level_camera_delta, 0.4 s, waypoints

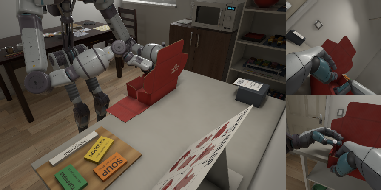R 41 538 1012, 38 91 19, 74 -17 -65, 0, tips 22 49 153, 30 67 154, 6 67 153. L 110 461 964, -63 12 -77, -73 27 63, 10, tips 21 -43 153, 30 -73 154, 5 -73 154. Base. Camera 565, -1 54 84, 100 2 0

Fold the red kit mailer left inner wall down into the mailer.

R500500500500500500500t503525490i500483493m500495498 L502516499t500500501i500499500 B500500500
